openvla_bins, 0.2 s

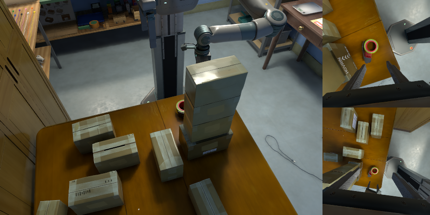R -51 -290 939, 5 64 76, -29 -72 63, 122. L 198 -151 1226, 5 65 76, -3 -76 65, 77. Base. Camera 1085, -4 -64 -77

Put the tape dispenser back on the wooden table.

128 128 128 128 128 128 242 128 128 128 128 128 128 153 128 128 128
